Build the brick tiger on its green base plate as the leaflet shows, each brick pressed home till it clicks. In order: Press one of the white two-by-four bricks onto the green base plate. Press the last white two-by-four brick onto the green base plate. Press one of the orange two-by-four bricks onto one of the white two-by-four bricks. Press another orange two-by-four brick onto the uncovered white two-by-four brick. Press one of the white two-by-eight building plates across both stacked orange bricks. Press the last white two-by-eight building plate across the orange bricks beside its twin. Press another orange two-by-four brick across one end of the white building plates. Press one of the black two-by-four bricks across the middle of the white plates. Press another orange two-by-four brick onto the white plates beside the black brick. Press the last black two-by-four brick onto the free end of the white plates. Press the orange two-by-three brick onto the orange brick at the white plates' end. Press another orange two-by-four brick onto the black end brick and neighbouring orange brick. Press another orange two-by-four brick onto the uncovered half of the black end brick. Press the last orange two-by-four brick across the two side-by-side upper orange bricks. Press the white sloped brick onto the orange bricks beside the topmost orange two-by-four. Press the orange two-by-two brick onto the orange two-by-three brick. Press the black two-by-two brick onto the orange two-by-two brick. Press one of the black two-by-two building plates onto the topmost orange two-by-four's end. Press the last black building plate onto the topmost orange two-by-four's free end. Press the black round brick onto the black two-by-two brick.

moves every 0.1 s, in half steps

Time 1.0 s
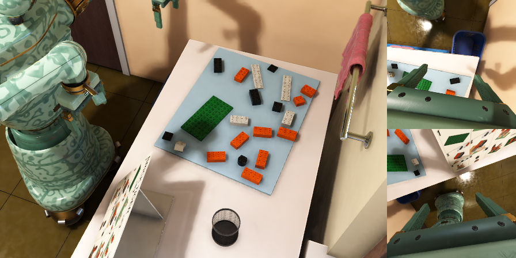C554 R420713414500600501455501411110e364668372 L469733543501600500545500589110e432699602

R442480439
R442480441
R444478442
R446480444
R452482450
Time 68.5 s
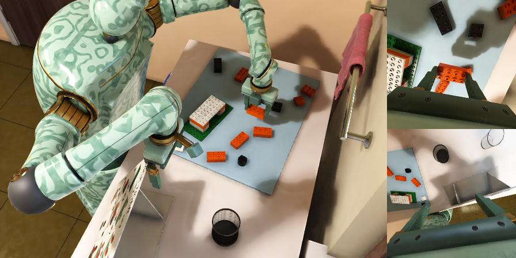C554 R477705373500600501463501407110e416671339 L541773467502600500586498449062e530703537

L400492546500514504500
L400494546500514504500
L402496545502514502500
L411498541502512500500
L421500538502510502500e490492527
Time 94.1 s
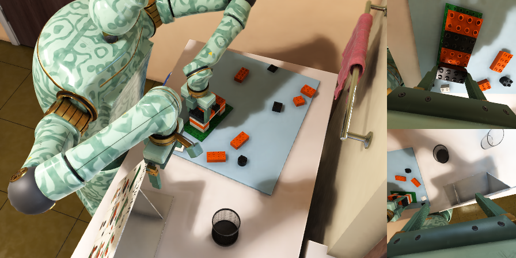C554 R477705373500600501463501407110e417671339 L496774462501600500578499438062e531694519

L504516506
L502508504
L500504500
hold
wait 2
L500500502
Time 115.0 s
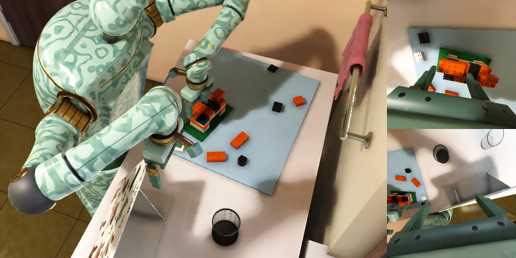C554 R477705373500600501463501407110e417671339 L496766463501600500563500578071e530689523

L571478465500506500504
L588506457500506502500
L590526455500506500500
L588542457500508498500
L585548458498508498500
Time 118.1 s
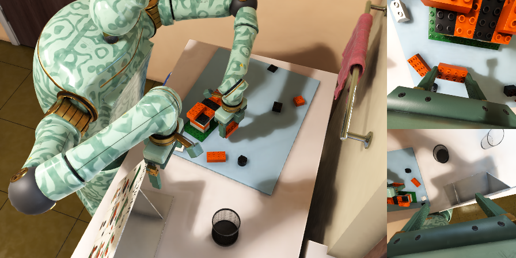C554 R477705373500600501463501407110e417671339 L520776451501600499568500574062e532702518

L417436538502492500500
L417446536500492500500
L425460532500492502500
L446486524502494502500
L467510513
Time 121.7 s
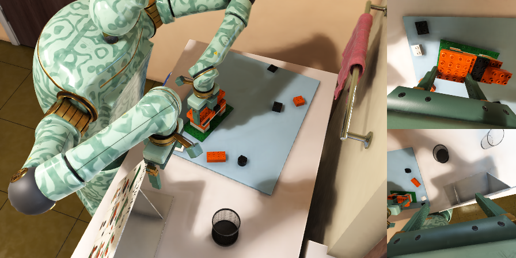C554 R477705373500600501463501407110e417671339 L501773459500600500563500578073e531694520

hold
hold
L500496500
L502476496500504500500
L505458490500508500500
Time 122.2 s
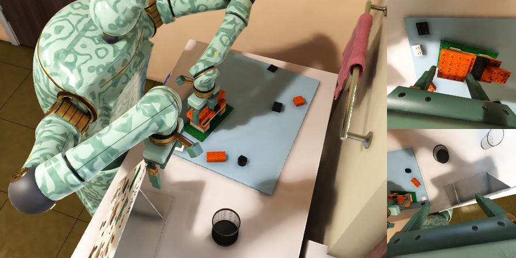C554 R477705373500600501463501407110e417671339 L501770459500600500564500577071e531692520

L508464477500520500500
L511480463498532500504
L516498455500536500500
L516508455500536500500
L516514455498538500500
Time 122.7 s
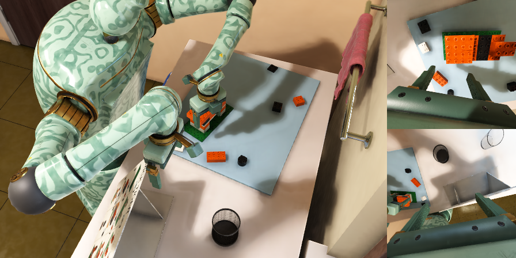C554 R477705373500600501463501407110e417671339 L504766449500600501582500557075e530692514

L513518457498538500500
L513522457500536500500e503540466
L516524455498536498500
L516530455498538498500
L513532457498536500500
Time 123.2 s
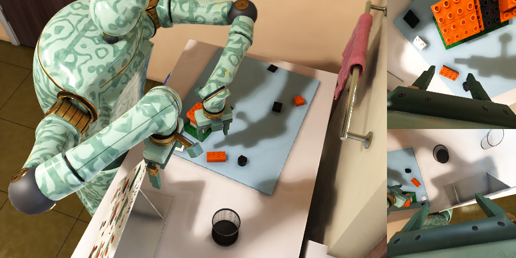C554 R477705373500600501463501407110e417671339 L508772437500600500597500525075e531702504

L513534461498534500500
L513538465498530500500
L508538475500520498500
L503534486500512498500
L500520496
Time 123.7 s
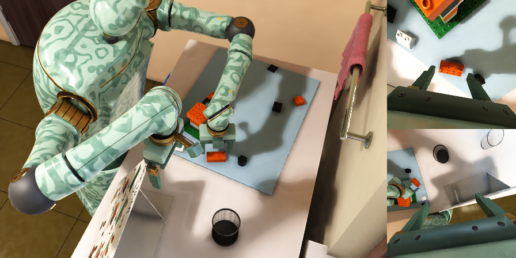C554 R477705373500600501463501407110e417671339 L511782429500600501600500502075e529712497

hold
hold
L500500500
hold
hold
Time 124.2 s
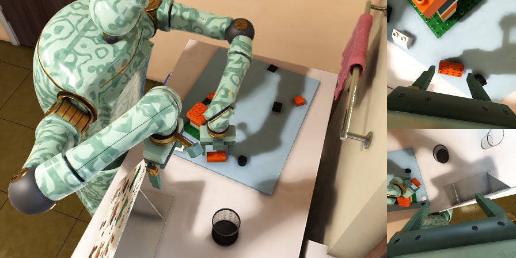C554 R477705373500600501463501407110e417671339 L511783429500600500600500502075e529713497

L498510500
L498522498
L498524498
L498520500
L498516500
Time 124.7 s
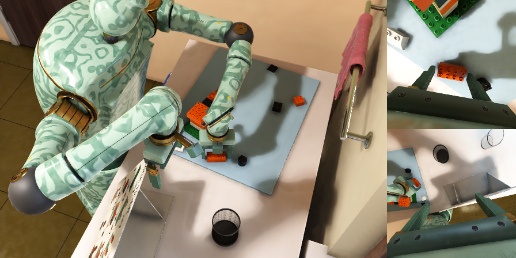C554 R477705373500600501463501407110e417671339 L511789429500600500600500502075e529716496

L500512500
L500508500
hold
hold
L500498502498498500460
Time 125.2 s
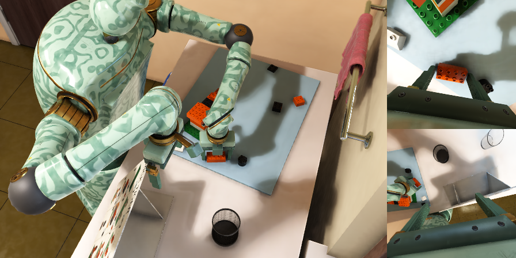C554 R477705373500600501463501407110e417671339 L511790429500600500600500502075e528718496

L500498502500498500460
L498498500500500500460
L498500500500502500490
L500496500500500500490
L500476502500500500490
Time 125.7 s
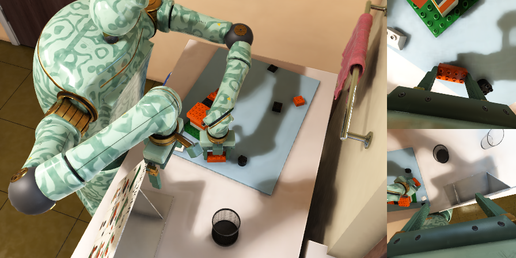C554 R477705373500600501463501407110e417671339 L511789429500600500600500502062e528717497

L498452504500502500500
L495430514500506500500
L492418525500512500500
L489420541500522500500
L484430555502530500500
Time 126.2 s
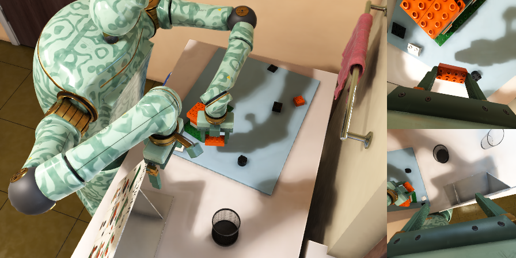C554 R477705373500600501463501407110e417671339 L509770435501600499599499489062e530705502

L481446563502534500500
L479458565502536500500
L479468565502534500500
L481474563500534500500
L479482563500534500500
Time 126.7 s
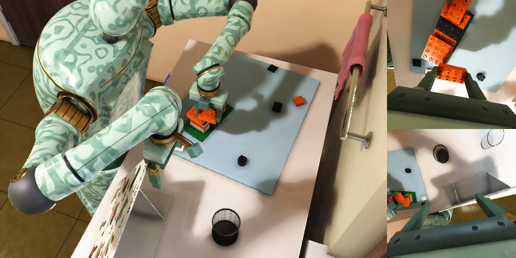C554 R477705373500600501463501407110e417671339 L504761452501600499591498459062e532699517

L479486563502534500500
L482494557502532500500
L484504549500528500500
L489516535500518500500
L494524520502510500500e501530514
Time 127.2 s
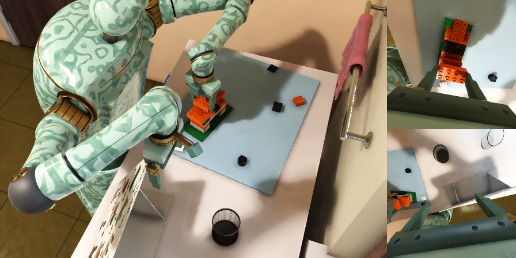C554 R477705373500600501463501407110e417671339 L500762465501600499579498439062e531701529

L495518508e503522508
hold
L500498502500500500500
hold
hold
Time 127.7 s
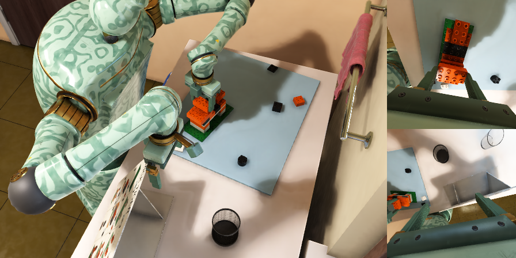C554 R477705373500600501463501407110e417671339 L500763465501600500578499438062e531703530

L496508500
L496518500
L496516500
L498508500
L498502500
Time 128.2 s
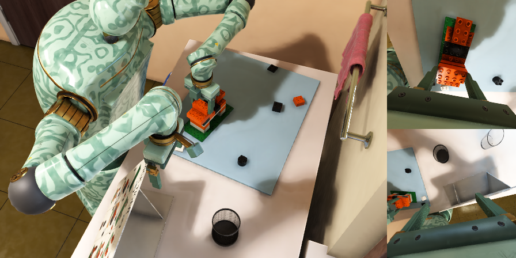C554 R477705373500600501463501407110e417671339 L499767465501600500578499438062e532706529

L498502500
L500500500
L500500500
L502500502
hold
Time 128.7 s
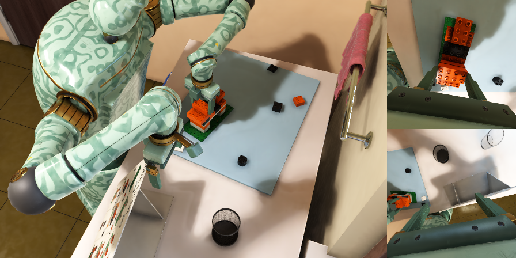C554 R477705373500600501463501407110e417671339 L499767465501600500578499438062e531706530

L500500502
L498502502
L498504500502500500500
L498508500
L498514500
L498520500
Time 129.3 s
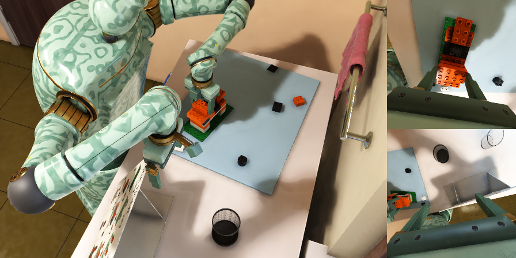C554 R477705373500600501463501407110e417671339 L499767465501600500578499438062e531706529

L498526500
L498532500
hold
hold
hold
L498514502
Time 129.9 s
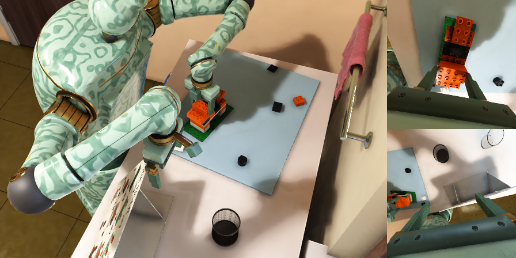C554 R476705373500600501463501407110e417671339 L499768465501600500578499438062e532707529

L498502502500500502510
L498498500500500500509
L498498500500500500500
hold
L500496502
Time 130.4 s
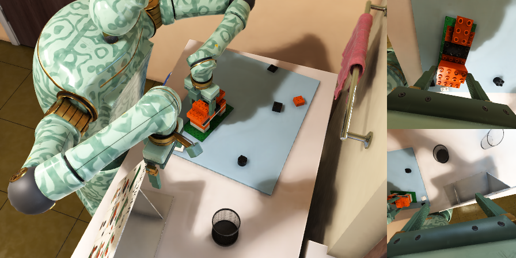C554 R477705373500600501463501407110e417671339 L499768465501600500578499438071e532706529

L500476500
L494458494500498500500
L476462472500488500500
L458480451500478500472
L449510438500474500500
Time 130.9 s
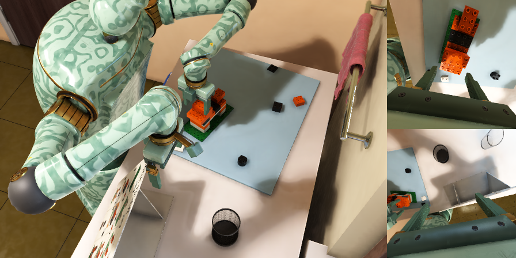C554 R477705373500600501463501407110e417671339 L493761458501600500585499447052e532698521

L447538436500472502500
L448556440500474502500e491538405
L452564444498476500500
L460564453498480500500
L471560466498486502500
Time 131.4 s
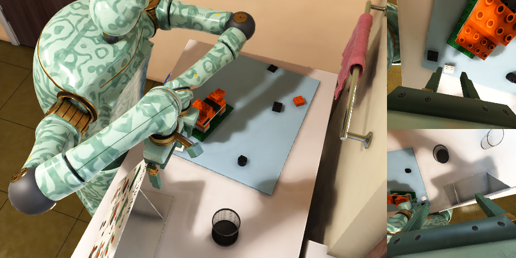C554 R477705373500600501463501407110e417671339 L481776443500600501594500466043e529706496

L481552481498492502500
L493540491498496500500
L498520498
hold
hold
hold
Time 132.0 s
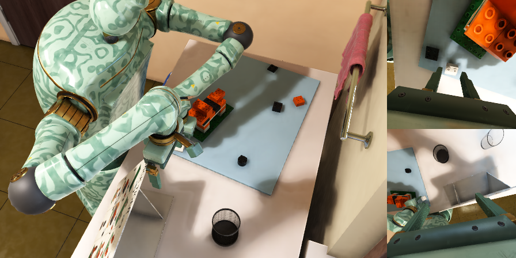C554 R477705373500600501463501407110e417671339 L480783441500600500595500469043e528713493

L498506498
L498514494
L498524496
L500528498
L500524500
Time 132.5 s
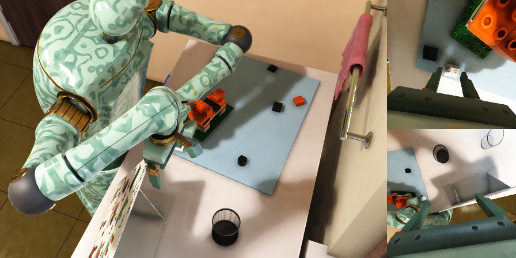C554 R477705373500600501463501407110e417671339 L480788440500600500595500469043e527716492

L498516502
L498508502
hold
hold
L500498500500500500460
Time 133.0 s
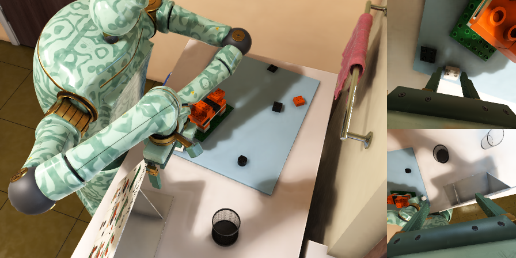C554 R477705373500600501463501407110e417671339 L480790440500600500595500469043e527718492

L500498500500500500460
L500500500500500500469
hold
L498494502
L500472504
L505448508500504500500e507464511
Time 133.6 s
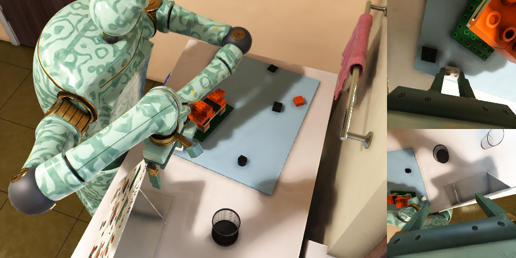C554 R477705373500600501463501407110e417671339 L480788440500600500595500469030e527716492

L516426521500512500500e512450529
L527414536502520500500e516438549
L538412547502526500500e517438567
L544418554500530500500
L544432558500532498500
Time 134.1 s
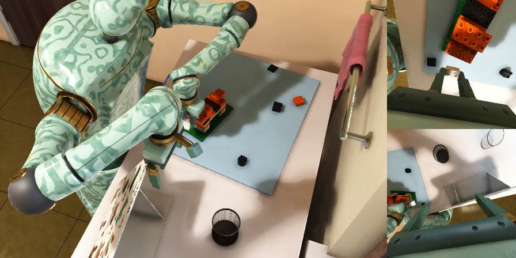C554 R477705373500600501463501407110e417671339 L488766450500600499587500451030e531702508

L540452553502530498500
L527488536502522500500
L515516519502512500500
L505518508
hold
